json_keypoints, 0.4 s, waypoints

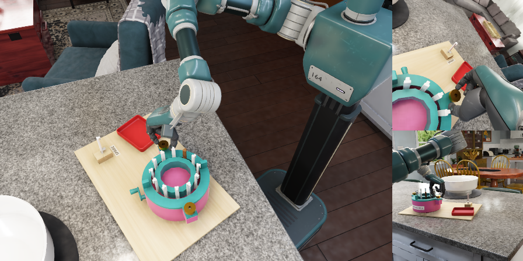R 550 -161 110, 2 4 -100, 37 -93 -3, 19, tips 15 23 124, 15 71 125, 6 44 74, -10 40 65, -22 39 60. Base. Camera 785 282 721, -41 -52 -75, -78 62 -1
{"arm": {"points": [547.9, -165.5, 229.7, 543.1, -142.6, 110.4, 557.6, -178.6, 109.3], "thumb": [14.8, 23.5, 124.0], "index": [15.2, 71.0, 125.4], "middle": [6.3, 43.7, 74.0], "ring": [-9.5, 40.4, 65.4], "little": [-21.7, 38.9, 59.6]}, "base": [0.0, 0.0, 0.000]}

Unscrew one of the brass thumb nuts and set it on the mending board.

{"arm": {"points": [548.5, -166.2, 229.1, 544.1, -146.9, 109.7, 557.1, -175.2, 108.7], "thumb": [14.9, 28.6, 124.5], "index": [15.3, 64.9, 125.5], "middle": [6.3, 43.9, 74.2], "ring": [-9.5, 40.4, 65.5], "little": [-21.5, 38.9, 59.6]}}
